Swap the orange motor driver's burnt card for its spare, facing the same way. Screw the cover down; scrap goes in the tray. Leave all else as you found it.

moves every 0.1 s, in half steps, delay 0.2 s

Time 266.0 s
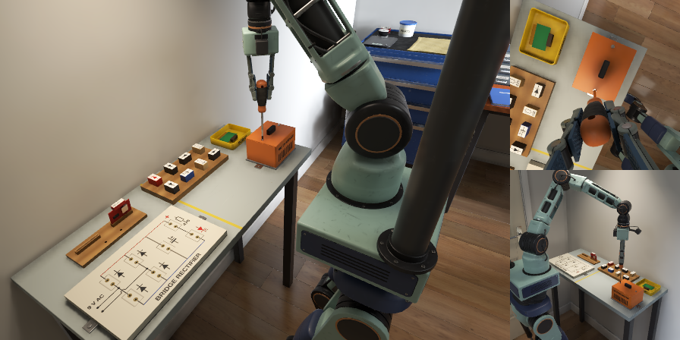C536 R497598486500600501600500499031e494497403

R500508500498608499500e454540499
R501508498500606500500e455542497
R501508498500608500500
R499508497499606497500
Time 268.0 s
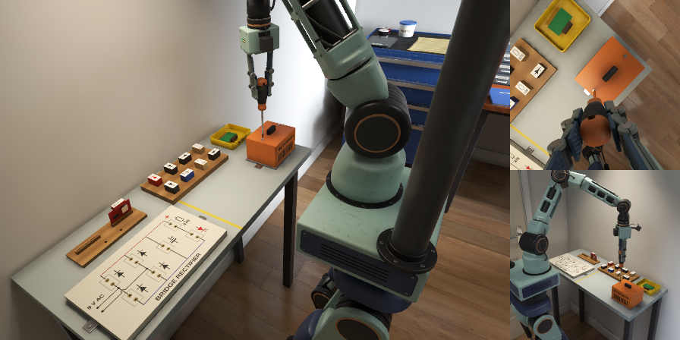C536 R497596486500600502580499560031e502492404

R499500497501390498500
R500500500501390498500
R500500500501388498500e527492512
R499500502501390498500
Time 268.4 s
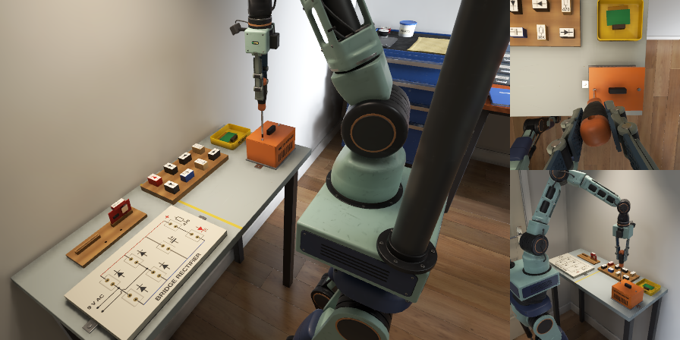C536 R497596485499600501508499600031e510489406

R500498500501390498500
R502498501500388500500
R500500500500390500500
R500500500501388498500e513498510
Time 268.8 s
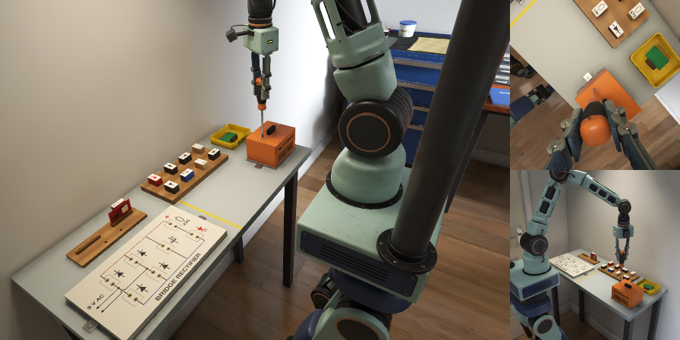C536 R497596486498600500432499573031e516487409

R500500500501396498500
R500502500500422500500
R500504500500454500500
R500510500500478500500
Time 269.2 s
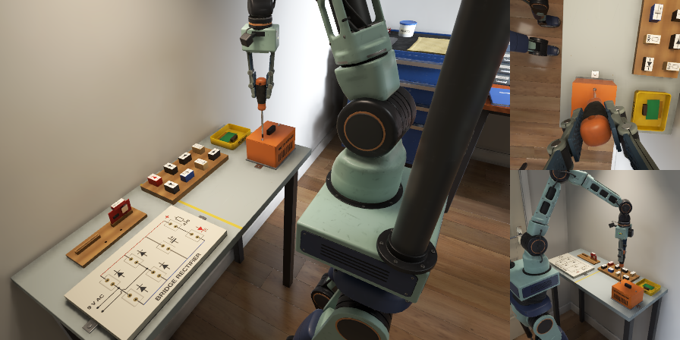C536 R497596486499600499400499509031e519487411

R500514500
R500510500
hold
hold
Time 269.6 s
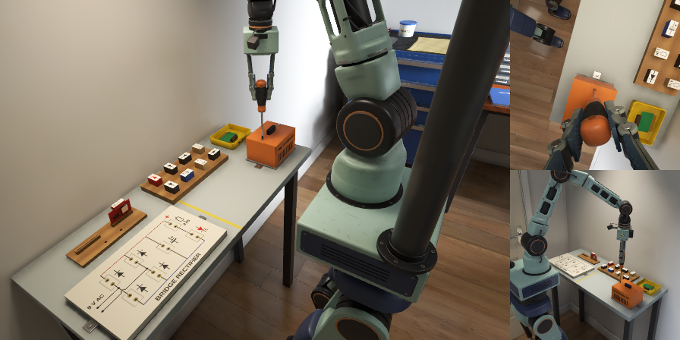C536 R497598486499600499400499499031e519487412

R500506500500544500500
R500506500500588500500
R500508500500606500500e476504489
R498508499500606500500e474506489
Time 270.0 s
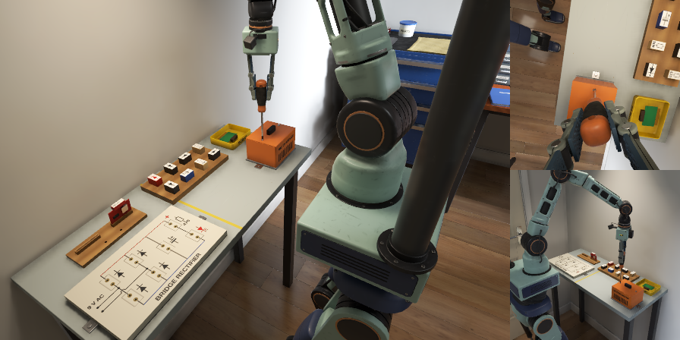C536 R497598486499600499405499530031e518487411

R498508499500606500500e474506489
R500508500499606502500e474506489
R500508500499606502500e473508488
R498508499500606500500e473510488
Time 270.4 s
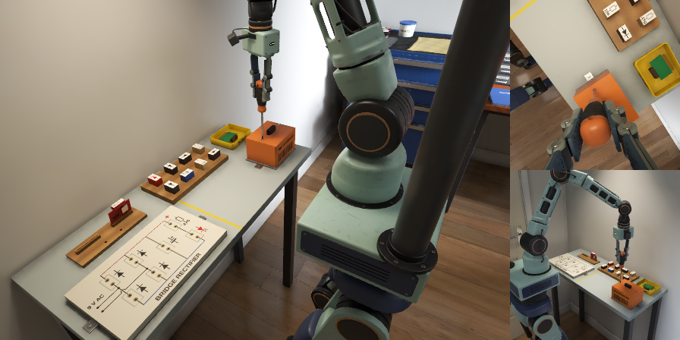C536 R497598486498600500453499588031e512489409

R498508499500608500500e469512486
R500508500500608500500e466512487
R500508500499608502500e464514488
R500508500500608500500e459518488
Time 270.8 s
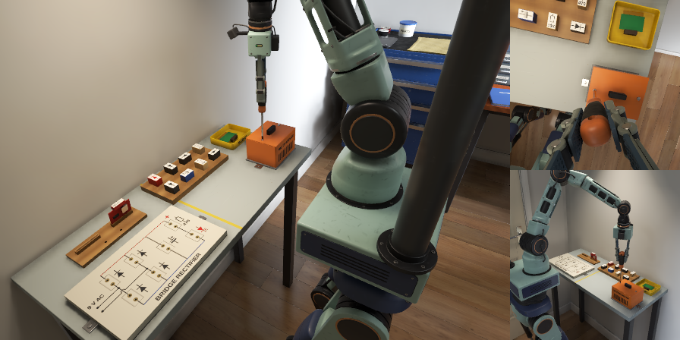C536 R497598486499600501519499598031e508490407

R498508499500608500500e457522487
R498508499500606500500e455524488
R501508498500606500500e455528488
R501508498500608500500e454530490
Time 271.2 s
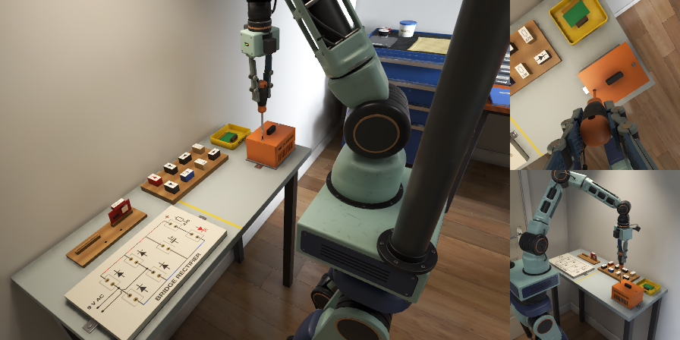C536 R497598486500600501583499555031e501493404

R499508497500608500500e453534492
R498508499500606500500e450538493
R498508499500606500500e451540496
R500508500500606500500e455540497
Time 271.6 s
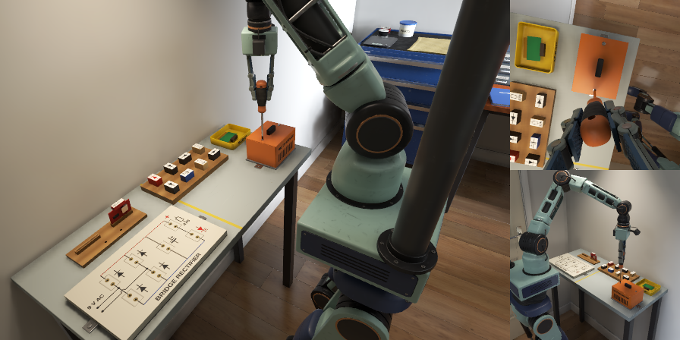C536 R497598486500600501596500471031e489501402

R500508500500608500500e457542498
R499508497498608499500e459544499
R499508497498606499500e459546499
R499508497499600497500
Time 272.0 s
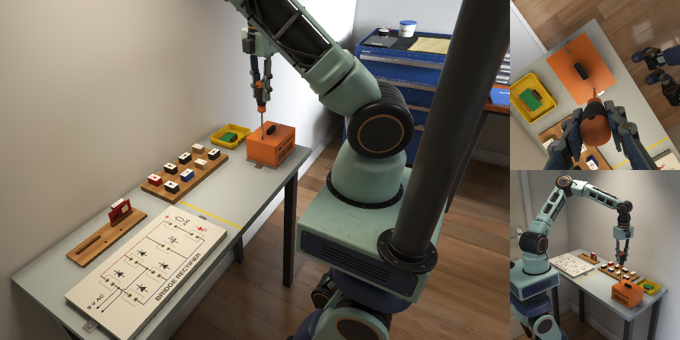C536 R497598486500600500547500412031e481509402

R499498497499562497500
R501490498499518497500
R501488498498460499500
R500492500500414500500e527466499
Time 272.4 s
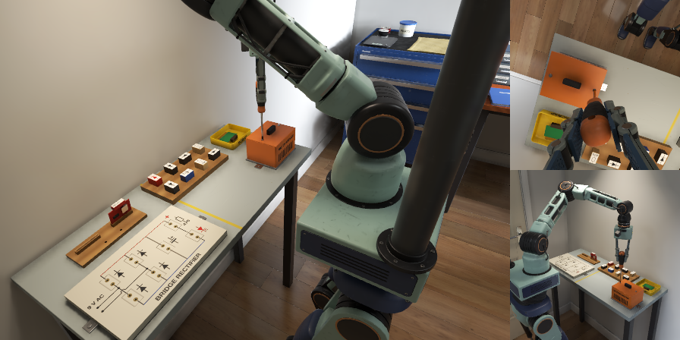C536 R497597486501600499503499400031e477514401

R499496502500394500500e534462498
R499498502501390498500
R499498502501388498500
R502500501500390500500e542460504
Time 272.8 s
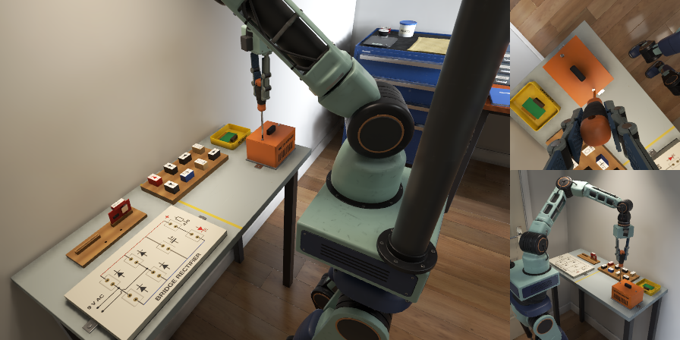C536 R497596486502600500569499428031e484506401

R500500500500390500500
R500498500500390500500
R500498500501388498500e545470507
R500500500501390498500
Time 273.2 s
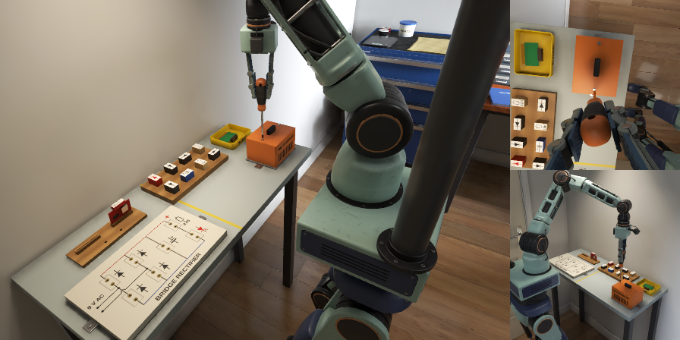C536 R497596486501600501600499503031e494497402

R500500500500390500500
R500498500500390500500e541478512
R500498500500390500500
R498500499501390498500
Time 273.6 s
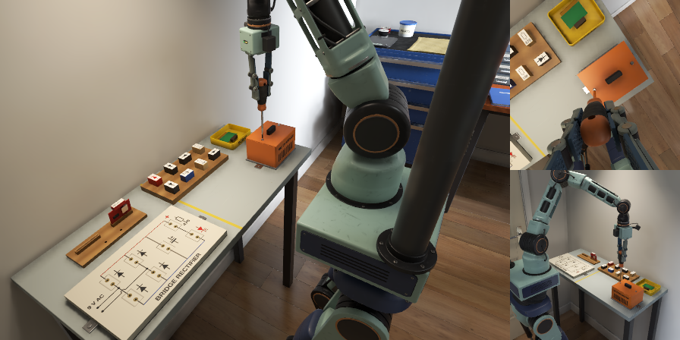C536 R497596486500600502565499576031e503492404

R500500500501390498500
R500500500501390498500e528490510
R500498500501390498500
R500498500500390500500
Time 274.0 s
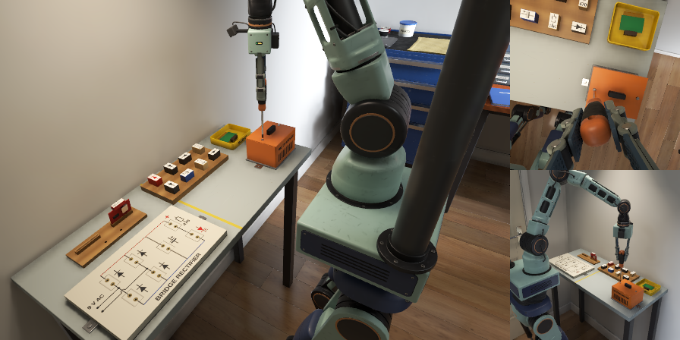C536 R497596486499600501488499599031e511489407

R502500501500390500500
R502500501501388498500e517498510
R498500499501388498500
R498500499501394498500
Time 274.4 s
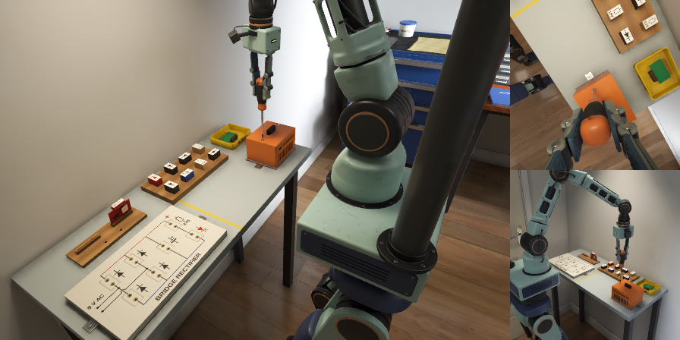C536 R497596486499600500418499558031e516487409

R502502501500422500500
R500504500500454500500
R500510500500478500500
R500514500
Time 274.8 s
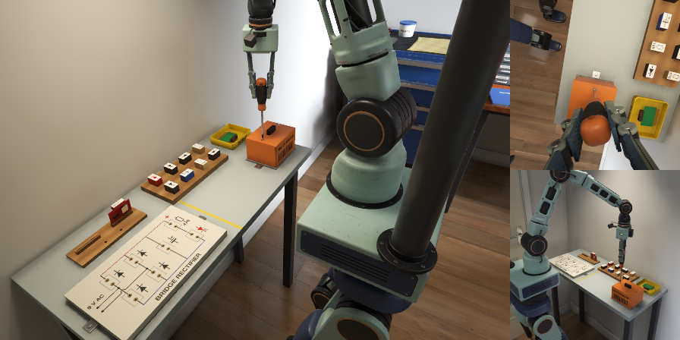C536 R497597486499600499400499502031e519487411

R500510500
R500506500
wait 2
R500506500500544500500
R500506500500586500500e480504491
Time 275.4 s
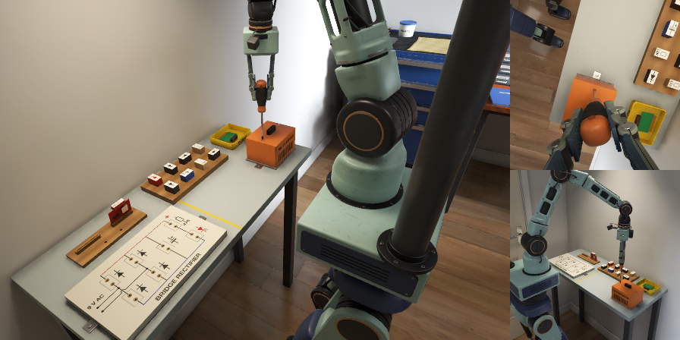C536 R497598486499600499400499499031e519487412

R498506499500602500500
R498506499500604500500
R500506500499604502500
R500506500499604502500e473506488
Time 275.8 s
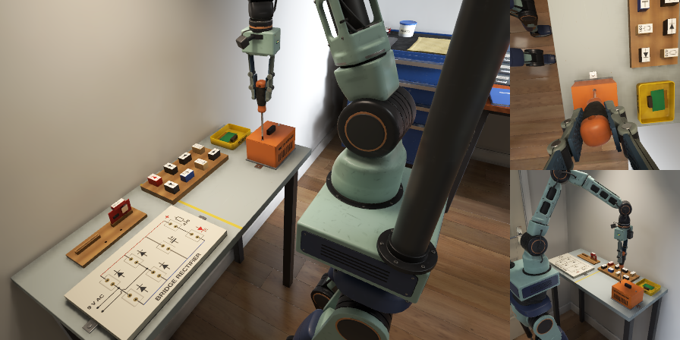C536 R497598486499600500417499555031e515488410

R500506500500606500500
R498506499500604500500
R500506500500604500500
R500506500500604500500e464514488
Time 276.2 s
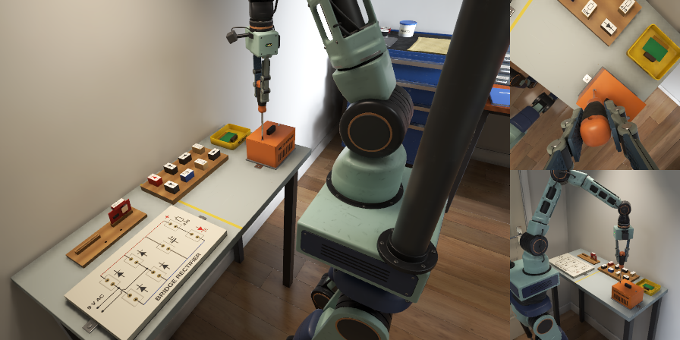C536 R497598486499600501479499598031e510489407

R500508500500604500500
R499508497500606500500
R501508498500606500500e456522487
R500508500500604500500e451528487
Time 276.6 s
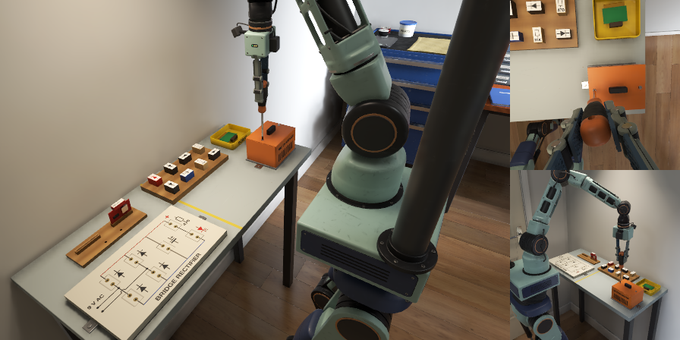C536 R497598486499600501552499585031e503492405

R498508499500604500500e452530489
R498508499500604500500e453530492
R498508499500604500500e453532492
R498508499500604500500e452536494
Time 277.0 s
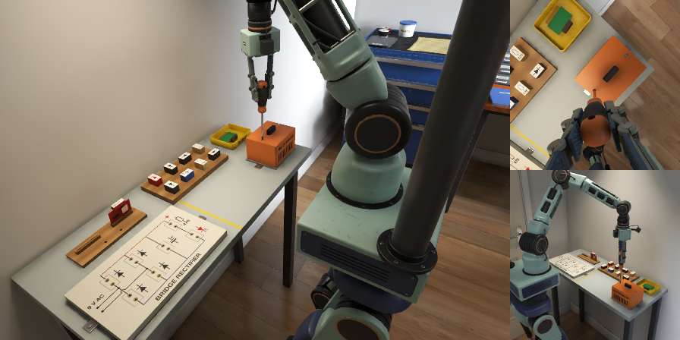C536 R497598486500600501597499525031e494497403

R499508497500604500500e454540495
R501508498500604500500e456540496
R501508498500606500500e457542498
R500508500498608499500e458544501
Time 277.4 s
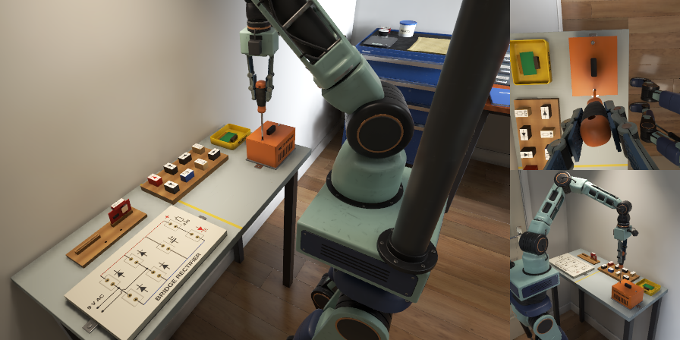C536 R497598486501600501587500451031e485505401

R498508499498606499500e460546502
R499508497498600499500e464544501
R499508497499566497500
R501508498499528497500
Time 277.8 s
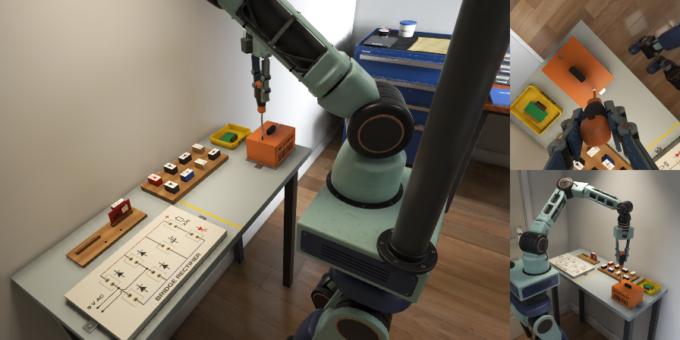C536 R497598486500600500530500405031e478513402

R501508498
hold
R501506498
R499492497498504499500
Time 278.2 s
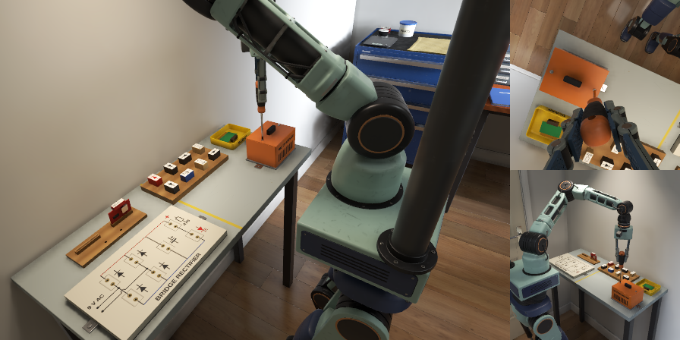C536 R497598486501600500512500401031e477514402

R493476490497502501500
R467474466491488505500
R439476435484474512500
R424500424482464516500e513476471
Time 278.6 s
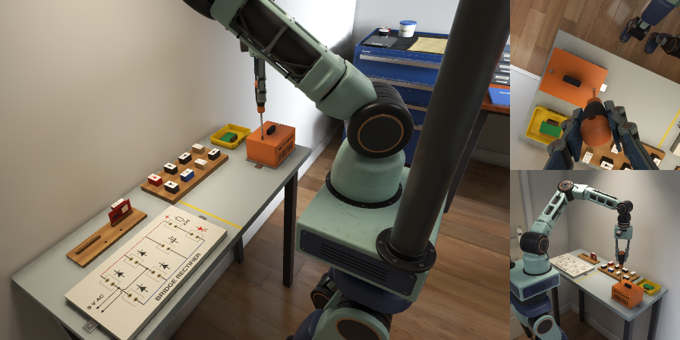C536 R494595483499600497515497401031e478512399

R421506423481462518500e510482472
R421506423483462519500
R420508420482462520500
R419510422484462521500
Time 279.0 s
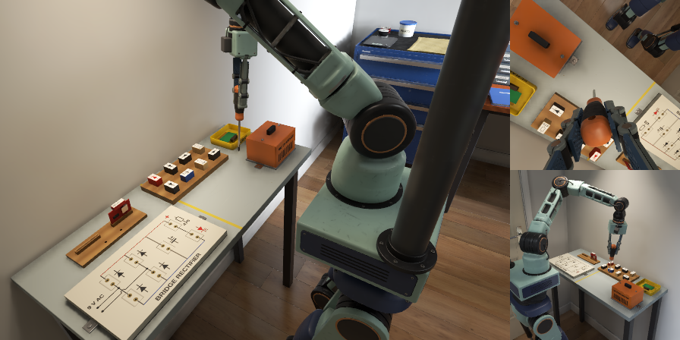C536 R479595468491598485539489409031e480508394

R421512423485462524500e509488484
R424520424487464525500e502496490
R432536432489466526500e496504500
R454566460489470524500
